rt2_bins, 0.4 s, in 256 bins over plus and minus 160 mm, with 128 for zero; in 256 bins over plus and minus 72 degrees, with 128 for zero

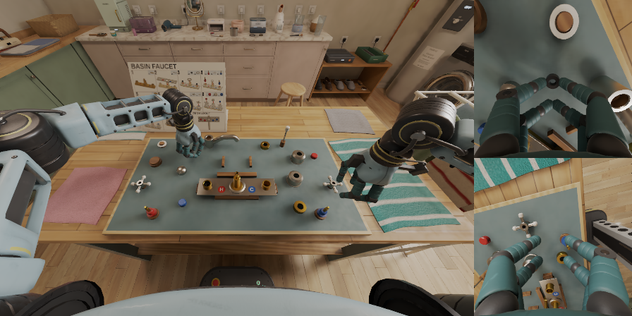R 338 -310 147, 0 0 -100, -98 22 0, 34, tips 19 -25 131, 19 25 131, -19 25 131, -19 -25 131. L 544 171 57, 0 0 -100, 78 -63 0, 16, tips 19 15 130, 19 -17 131, -19 -6 127, -19 6 127. Base. Head 0 51. Camera 130 -1 537, 63 0 -78, 0 -100 0

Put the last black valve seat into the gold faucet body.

0 128 128 128 128 128 128 177 128 128 128 128 128 128 128 128 128 128 128 128 101 75 167 128 128 140 253 128 128 128 128 128 128 128 128 128 128 128 128 128 128 128 128 128
